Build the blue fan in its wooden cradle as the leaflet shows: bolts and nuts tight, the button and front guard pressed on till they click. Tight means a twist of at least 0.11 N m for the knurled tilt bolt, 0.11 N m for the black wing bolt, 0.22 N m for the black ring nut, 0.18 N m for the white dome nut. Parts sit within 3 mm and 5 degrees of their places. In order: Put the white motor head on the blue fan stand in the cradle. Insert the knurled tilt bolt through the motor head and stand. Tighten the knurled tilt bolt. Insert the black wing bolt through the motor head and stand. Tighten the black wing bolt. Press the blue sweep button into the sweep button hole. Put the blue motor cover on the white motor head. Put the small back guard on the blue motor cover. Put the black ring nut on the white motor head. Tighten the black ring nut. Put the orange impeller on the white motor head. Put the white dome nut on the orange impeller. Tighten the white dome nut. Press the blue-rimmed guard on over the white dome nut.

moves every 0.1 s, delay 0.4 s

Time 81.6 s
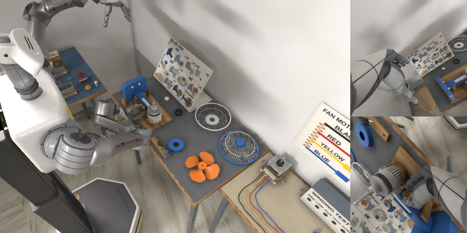C551 R454768491581500559523592468020t515531634i525568635m507567635r489569631e460724411 L429658539500600500418500443104t509510633i525388635m507387635r489387631e332651537

R501499498542501530500t501512497i500497499m500497500r500498500e534512464
R501500497548500534500t501511497i500497500
R501500497549500534500t500511497
R501500498549500534500t501511497
R501500498549499534500t501512497i500496499m500499500r500499500
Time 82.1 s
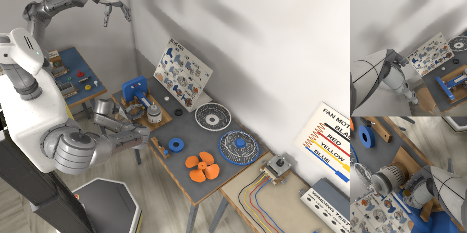C551 R454768491582501558507599489017t516535633i524568634m507569634r489569631e466726404 L429658539500600500418500443104t509510633i525388635m507387635r489387631e332651537

R501500498549499533500t501512497e504520452
R501501498548499532500t501512497
R500501499546498531500t501511497i499494499m500499500r500499500
R500502498545498531500t501511497e488512485
R499503499545498531500t501511497m500498499
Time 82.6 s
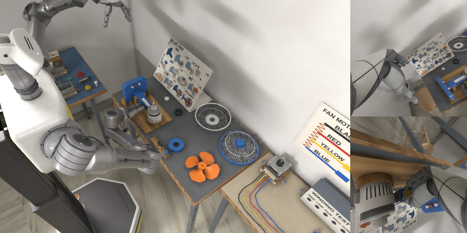C551 R455767491582501557454560565015t516536633i525568634m507567634r489566631e474737378 L430658538500600500418500443104t509510633i525388635m507387635r489387631e332651537

R499502499542498528500t501511497i499493498r500499500
R499501500526498517500t501511497
R499500500511499507500t501511497i499492498
Rt501512497i499493498
Rt501512497
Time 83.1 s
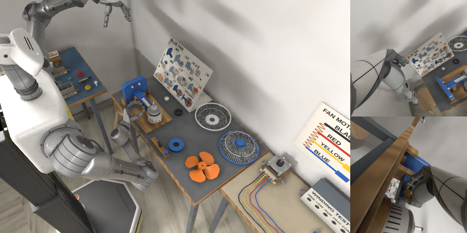C551 R455768490582501558446467577015t516536633i525568635m507567634r489565631e467743373 L430658538500600500418500443104t509510633i525388635m507387635r489387631e332651537

R499500500500500499500t500508498i499495499m500498500
R499500500498500498500t500502499i500498500m500499500
R500499500493500495500t500499500i500501500m500501500
R500500500478500485500r500501500
R500499499464500474500t500500499i500501500m500501500r500502500e514497487
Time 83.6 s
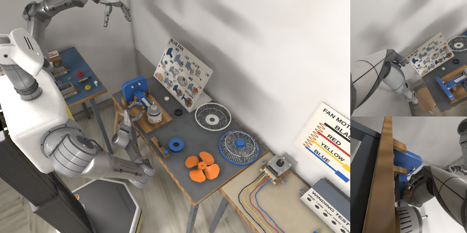C551 R455768490581501558450450570015t516536634i525568635m507567634r489565631e466743374 L430658538500600500418500443104t509510633i525388635m507387635r489387631e332651537

R500498498459499470500t500499500i500502500m500501500e520489498
R500498498458499469500t500497500i500504500m500503500r500504500e518486511
R499499499456500469500t499496500m500504500r500504500e511486522
R499500499454500468500t500497500m500503500
R498499499452500467500t500497500m500501500r500503500e499481544
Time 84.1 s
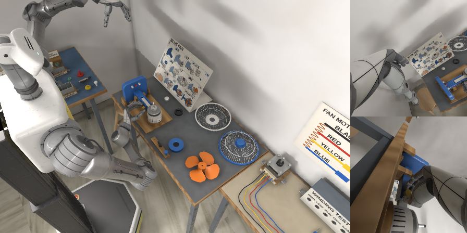C551 R455768491582501558443493582018t516534634i525569635m507569635r489566631e471741371 L430658538500600500418500443104t509510633i525388635m507387635r489387631e332651537

R498499499452501466500r500504500
R498499499452501466500t500498500i500501500m500501500
R499499498453502467500t500500501m500500501r500499500
R500498498453502467500t501504501i500497501m500497501r500495500
R500497499454502467500i500493500m500493500
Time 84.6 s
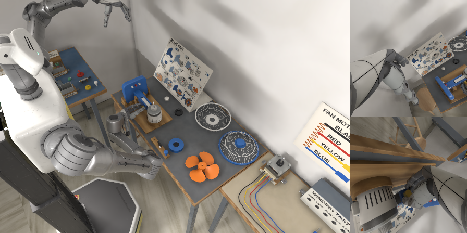C551 R455768491581500559464579550026t515530634i525573635m507573635r489571631e474733388 L430658538500600500418500443104t509510633i525388635m507387635r489387631e332651537

R499497499467502476500t500501500i500495500m500494500r500495500
R499497499484502488500i500495500m500494500r500495500
Rt501505499i500499500m500500499r500495500
R501498498503502502500t501510498i500497499m500500499r500498500
R501499498518501513500t502515496i499494498m500499499r499497500
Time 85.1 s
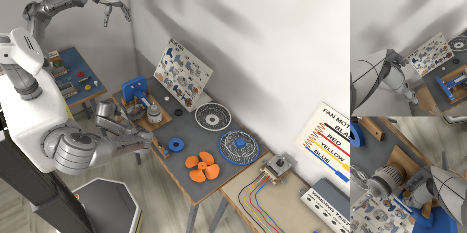C551 R454768491580500560521594472021t515530635i525569635m507568635r489569631e460724410 L429658538500600500418500443104t509510633i525388635m507387635r489387631e332651537

R501500499535500525500t502515496m500497499
R501500498545500533500t501515496i499493498
R501499498548500535500t501515496e532516454
R501499498549500534500t501515496
R501500498549500534500t501515496
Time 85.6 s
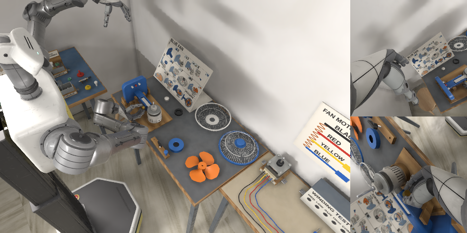C551 R454768491581500558514597480015t516534634i525566635m507566635r489563631e464727405 L429658538500600500418500443104t509510633i525388635m507387635r489387631e332651537

R501500498549499534500t501514496e508521449
R501499498549499533500t501514496
R501500498547499531500t501514496
R500501498544498529500t501513496
R500502499543498529500t501513496i498492497
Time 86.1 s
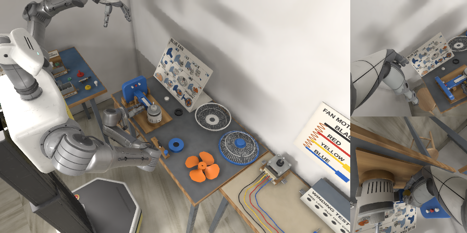C551 R455768491582501557459570558014t516534634i525565635m507565634r488562631e474737380 L430658538500600500418500443104t509510633i525388635m507387635r489387631e332651537

R500502499544498531500t501513496
R500501499537498525500t500507498i499496499m500498500
Rt500501500i501500500m500499500
R500500499497500497500t500499500i501500500m500500499r500501500
R500499499476501482500i500501500m500501499
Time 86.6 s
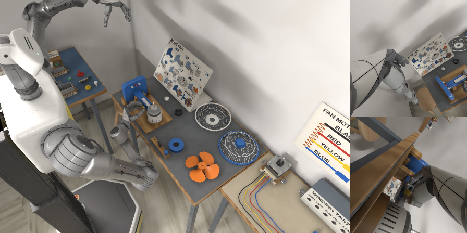C551 R455768491582501558444480580014t516535634i525566635m507566635r488562631e468743371 L430658538500600500418500443104t509510633i525388635m507387635r489387631e332651537

R500499499463500473500t500499500i500501500m500501500r500502500e511498486
R499498499458499470500i500502500m500501500r500502500e520488502
R499498499456500468500t499495500i500505500m500504500r500505500e521482518
R499499499454500467500t499494500i500506500m500506500r500509500e514482529
R498500499453500467500r500510500
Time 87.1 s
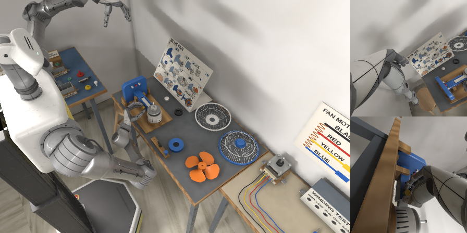C551 R455768491582500558444478580017t516534634i525568635m507568634r488562631e469743370 L430658538500600500418500443104t509510633i525388635m507387635r489387631e332651537

R498500498452500467500t500498500e497480547
R499499498452501467500
R499498498452502466500i499500500
R499498499453502466500t501504500i499498500m500499501r501498500
R499498499453502466500t501506500i500495500m500495500r501494500
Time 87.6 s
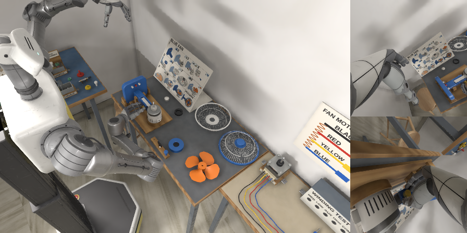C551 R455768491581500559458569559029t515528634i525574635m507574635r488573631e475734385 L430658539500600500418500443104t509510633i525388635m507387635r489387631e332651537

R499497499457502469500i500492500m500492500r500491500
R499497499472502480500t500501500i500495500m500495500r500495500
R500497499488502492500i500495500m500495500r500495500
R501498498498502499500t500504499i500499500m500501500r500496500
R500498498507501505500t501509498i500498499m500500499
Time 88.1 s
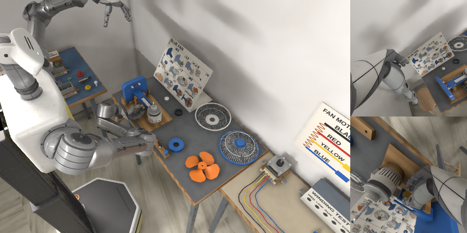C551 R455769491580499559514597482024t515530635i525571635m507571635r489571631e462725409 L429658538500600500418500443104t509510633i525388635m507387635r489387631e332651537

R500499499523501516500t502515496i499495498m500498499r500497500
R501499499538501527500t502516496i499493498m500496499
R501499498546500533500t501515496
R501499497549500534500t501514496i499493498
R501500498549500534500t501514496e524518449
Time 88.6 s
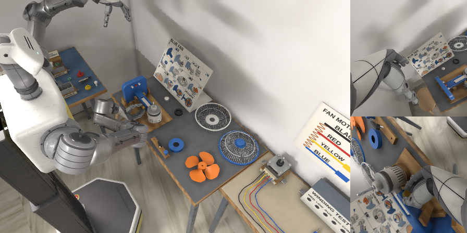C551 R454768491581500558520594471017t516533634i525566635m507567635r489563631e462725408 L430658538500600500418500443104t509510633i525388635m507387635r489387631e332651537

R501500498549499534500t501514496
R501499498549499534500t501513496e507520450
R502500498548499533500t501513496e498519458
R501501498546499531500t501513496
R501502498545499530500t500512496e487514480
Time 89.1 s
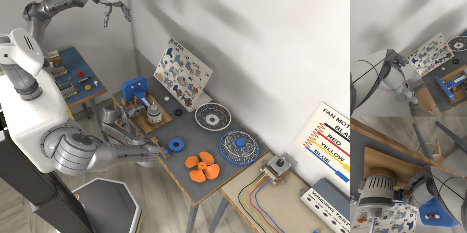C551 R454768491582501557465580549014t516534634i525565635m507565634r489562631e474734384 L430658538500600500418500443104t509510633i525388635m507387635r489387631e332651537

R501502498545499530500t500512496
R500502499544499530500t500510497i499493498
R499501499531498520500t500504499i499497499m500499499
R499500499511498506500t500499500i500501500m500500499
R500500499488500490500m500501500r500501500
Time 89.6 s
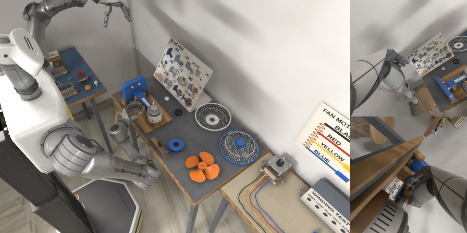C551 R455768491582502557443492582014t516535634i525566635m507565635r489562631e469743371 L429658538500600500418500443104t509510633i525388635m507387635r489387631e332651537

R501500499469500478500i500501500r500502500
R500499499460500471500t500499500i500501500m500501500e517493493
R499498498457499469500t500498500i500503500m500502500r500503500e523483512
R499498499455500468500t499495500i500506500m500506500r500507500e520480525
R499500499454500467500t499495500i500505500m500506500r500510500
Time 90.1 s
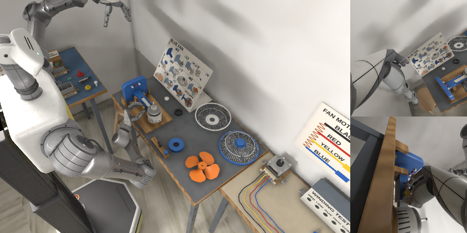C551 R455768491581500558445468577017t516533634i525567635m507567635r489562631e468743370 L430658538500600500418500443104t509510633i525388635m507387635r489387631e332651537

R498500499452500467500e501481542
R498499498452501466500
R498498498453501466500
R499499499453502467500
R499498499453502467500t501504500i500497500m500498500r500496500
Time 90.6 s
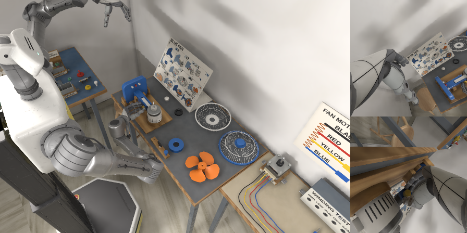C551 R455768491581500559453560565028t515529634i525573635m506573635r489571631e476734382 L430658539500600500418500443104t509510633i525388635m507387635r489387631e332651537

R499498499453502467500t501507500i500493500m500494500r500495500
R499497499462502473500t501504500i500495500m500491500r500495500
R499497499478502485500t500499500i500495500m500496501r500495500
R500497498493502495500i500496500m500496501r500495500
R501498498501502500500t500504499i499498499m500501500
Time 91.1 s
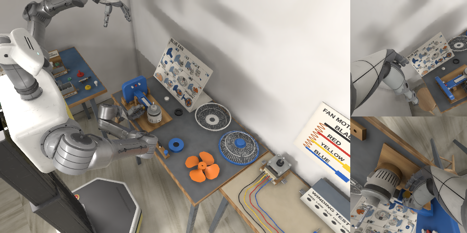C551 R455769491580500560507599492027t515529634i525572635m506573635r489572631e464725407 L430658538500600500418500443104t509510633i525388635m507387635r489387631e332651537

R500499498503501502500t501510498i499497499m500499499
R500499499t501515497i499494498m500498498
Rt501515496m500497499r500497500
Rt501514496i499494498
Rt501514496i499493498
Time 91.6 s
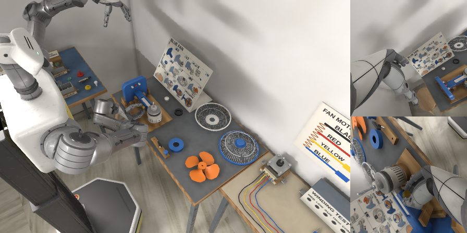C551 R455768491581500558524591466018t515531634i525565635m506566635r489565631e459723411 L430658538500600500418500443104t509510633i525388635m507387635r489387631e332651537

R500500498511500507500t501513496m500498499e509500495
R500500499529500520500t501513496
R501500499542500530500t501513496
R501499498547500534500t501513496
R501499498549500535500t501514497
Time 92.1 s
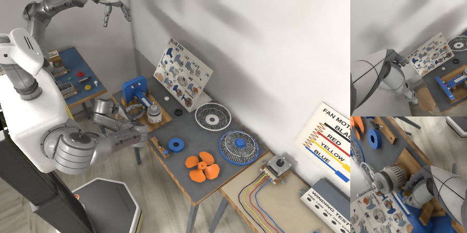C551 R454768491581500558523592467015t516533634i525565635m507565635r489562631e461723411 L429658538500600500418500443104t509510633i525388635m507387635r489387631e332651537

R501499498549500534500t501514497
R501499498549499533500t501513497
R502499499549499533500t501513496e503520453
R501500499547499532500t501512496i499492497e498517464
R501500499546498531500t501512496m500497499e490516473
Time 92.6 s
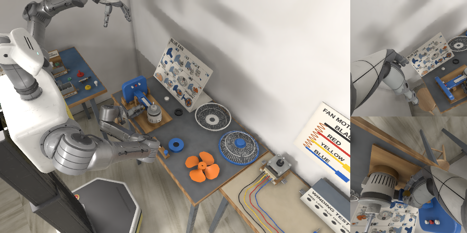C551 R454768491582501557470586541014t516534634i525564635m507565634r489562631e474732388 L430658538500600500418500443104t509510633i525388635m507387635r489387631e332651537

R501501499545498530500t500512496
R501501498545499531500t501512496
R500501499540499527500t500508498i499495499m500498500
R500500499523499515500t500502500i500499500m500499500
R500500499501499500500t500499500i500501500m500500499
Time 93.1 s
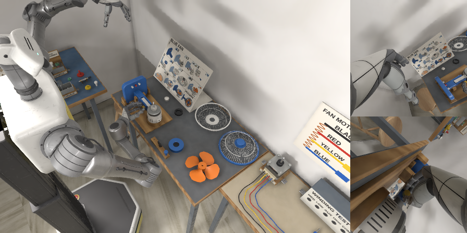C551 R455768491582502557443503582014t516535634i526565635m507565634r489562631e471742371 L430658538500600500418500443104t509510633i525388635m507387635r489387631e332651537

R501500499479500484500m500501500r500501500
R501499499464500473500t500499500i500501500m500501500r500502500e513497487
R500498498458500469500t500499500i500501500m500501500e519490499
R499498498457500469500t499496500i500504500m500503499r500504500e517486512
R499499499456500469500t499495500i499507500m500506500r500508500
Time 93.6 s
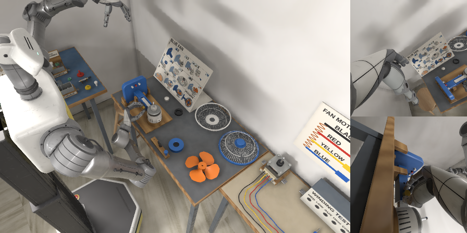C551 R455768491581501558447460574016t516533634i526566635m507566635r489562631e468743372 L430658538500600500418500443104t509510633i525388635m507387635r489387631e332651537

R498500499453500468500r500510500e505484534
R498500499452500467500r500508500
R499499499452500466500i500501500
R499499499453501467500
R499499498453502467500t500502500i500499500m500499500r500498500
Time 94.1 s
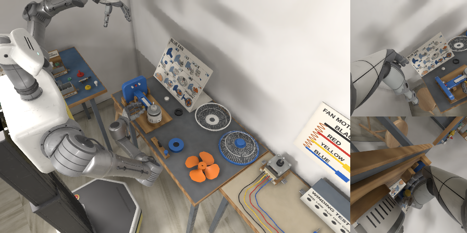C551 R455768491581500558449549571026t515529634i525572635m507572635r489568631e475737379 L430658538500600500418500443104t509510633i525388635m507387635r489387631e332651537

R498498498453502466500t501505500i500495500m500496500r500495500
R499497499455502468500i500492500m500492500r500495500
R499497499468503478500t500499500i500495500m500496500r500495500
R500497499485503489500i500495500m500496500r500495500
R500498499497502498500t500502500i500499500m500501500r500494500
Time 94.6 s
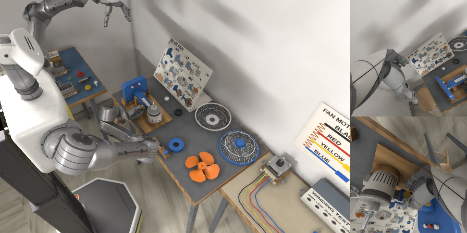C551 R455769490580500560499600501028t515529634i525574635m507573635r489573631e466727403 L430658538500600500418500443104t509510633i525388635m507387635r489387631e332651537

R500498499504501503500t501508499i499497499m500499500r500497500
R500499498520500514500t501513497i499495498m500498499e517503487
R500499499536500526500t500499500i500498500m500497500
R501499498546500533500t500502500i500499500m500501500r500498500
R501499498548500534500t501508498i499497499m499500500
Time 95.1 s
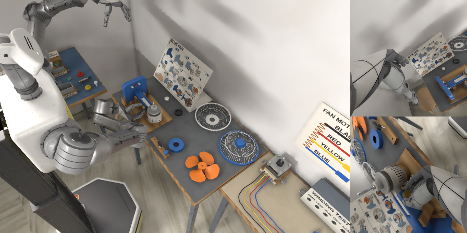C551 R454768491581500558524590465020t515530634i525566635m507567635r489565631e459724411 L430658538500600500418500443104t509510633i525388635m507387635r489387631e332651537

R501499498549500534500t501515496i499494498m500499499r500498500
R500499498549499534500t501515496m500497499
R500499498549499533500t501513496i499493498r500499500e508521449
R500499498549499533500t501512497m500496499
R500500498546498531500t501512497
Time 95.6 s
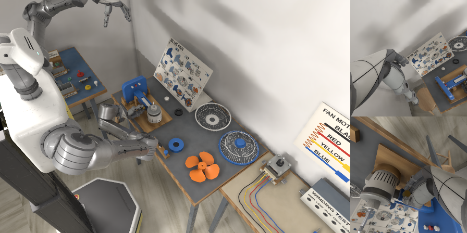C551 R455768491582501557477592531016t516533634i524565635m506566635r489563631e473732390 L430658538500600500418500443104t509510633i525388635m507387635r489387631e332651537

R499500498544498529500t500511497
R500501498544499529500t500511496i499491497
R500501499545499530500t500511496
R499500499536498524500t500506499i499496499m500498499
Rt500500501i500501500m500500501
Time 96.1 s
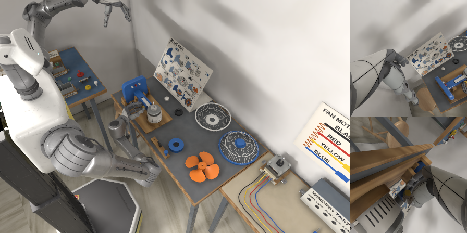C551 R455768491582502557443515581014t516535634i525565635m506566635r489561631e471742370 L430658538500600500418500443104t509510633i525388635m507387635r489387631e332651537

R500499499494499495500m500501500r500501500
R500499499474500481500t500500499i500501500m500501500
R501498498462500472500t500500499i500501500m500501499r500502500e513497488
R499497498457500469500t500499499i500502500m500502500r500502500e520487505
R499498499456500468500t499495500i500506500m500505500r500506500e520481521
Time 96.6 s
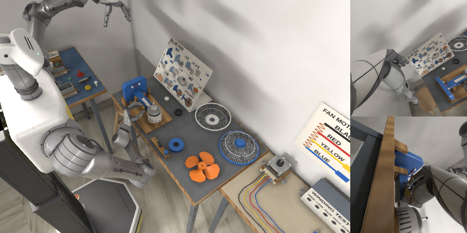C551 R455768491581500559448453572016t516534634i525566635m506567636r489561631e467743373 L430658538500600500418500443104t509510633i525388635m507387635r489387631e332651537

R499500499454500467500t499495500i499507500m500506500r500509500
R499500499452500466500i499505500m500504500r500510500e503482539
R498500499452500467500t500498500
R498499498452501467500r500503500
R499499498453502466500i500499500e479479555
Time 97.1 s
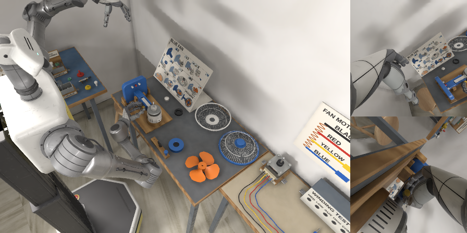C551 R455768491581500558446536576023t515531634i525571635m506571635r489566631e475737376 L430658538500600500418500443104t509510633i525388635m507387635r489387631e332651537

R499498499453502466500t500502501i500498500m500498500r500497500
R499498499453502466500t501505501i500494500m500495500r500495500
R499497498458502470500t501509500i500492500m500495500r500495500
R500496498473502481500t500500499i500495500m500495500r500495500
R500497499489502492500t500499499i500495500m500495500r500495500
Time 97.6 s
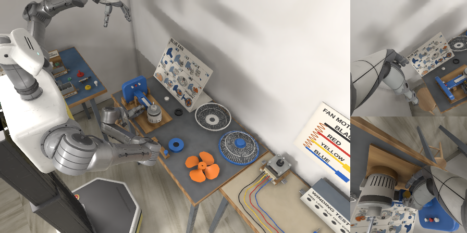C551 R455769491580499559491599513029t515528634i524574635m506574635r489574631e469727401 L430658538500600500418500443104t509510633i525388635m507387635r489387631e332651537

R501499499499502499500t500503499i500499500m500500499r500494500
R500499499508501506500t501510499i500497499m500500499r500497500
R500499498525501518500t501515497i500495498m500499499r500497500
R501499498540501528500t501516496i499493497
R501499498547500533500t501515496
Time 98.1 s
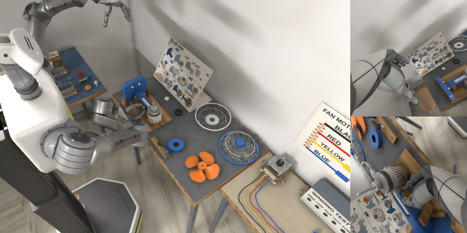C551 R454768491581500559526590465019t515530634i524566636m506566635r489566632e459723412 L429658538500600500418500443104t509510633i525388635m507387635r489387631e332651537

R501499498548500534500t501515496i499493498m500498500r500499500
R501499498548500534500t501514496
R501500498548499534500t501514496i499492498e515520448
R502500498549499533500t501514496m500499499
R502500498548499532500t501514496e498518459
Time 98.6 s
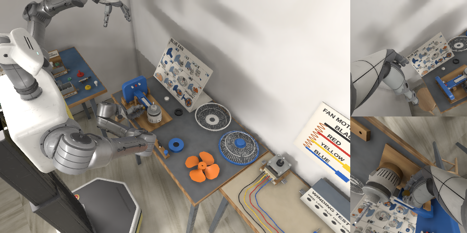C551 R454768491582501557485597520015t516534634i525565635m506565634r489562632e472730395 L430658538500600500418500443104t509510633i525388635m507387635r489387631e332651537

R501501498547499531500t501513496
R501502498545498531500t501513496i498491497e487513482
R501502499545498531500t501513496
R500502499544499529500t501513496
R499501499530499520500t500512496i499490497
